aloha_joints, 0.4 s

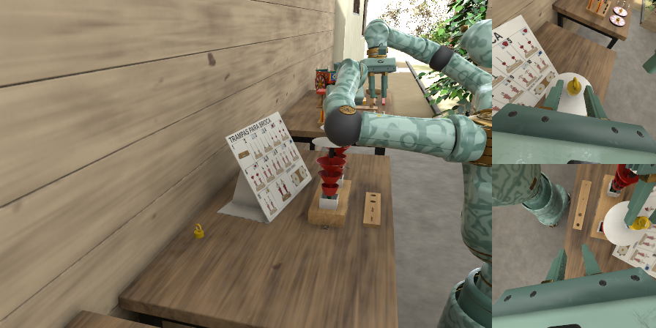R joints 130 29 -87 84 -99 129 -118, 491 -112 1108, -19 19 -96, 71 70 0, 30. L joints 108 36 -74 108 -117 71 0, 571 17 1066, 43 -61 -66, -82 -57 -1, 40. Torso joints 212. Base. Camera -12 1258 1344, 59 -74 -33, -79 -62 -2
[1.889, 0.623, -1.289, 1.879, -2.040, 1.239, 0.008, 0.36, 2.269, 0.512, -1.526, 1.472, -1.733, 2.246, -2.059, 0.27, 0.212, 0.000, 0.000, 0.000]

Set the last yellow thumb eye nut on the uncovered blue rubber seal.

[1.955, 0.746, -1.263, 1.936, -1.939, 1.292, -0.046, 0.36, 2.270, 0.511, -1.526, 1.471, -1.733, 2.247, -2.060, 0.27, 0.212, 0.000, 0.000, 0.000]
